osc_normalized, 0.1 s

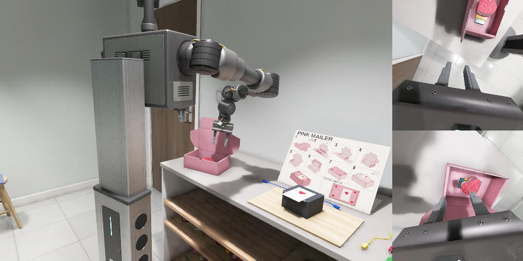R 487 -97 176, 3 18 -98, -46 87 15, 55. L 570 231 256, 1 -17 -98, -100 -4 -1, 30. Base. Camera -691 -746 542, 80 55 -22, 57 -82 2

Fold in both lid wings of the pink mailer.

[0.007, -0.053, 0.028, 0.054, -0.018, 0.091, 0.13, 0.000, 0.000, 0.000, 0.000, 0.000, 0.000, 0.46, 0.000, 0.000, 0.000]
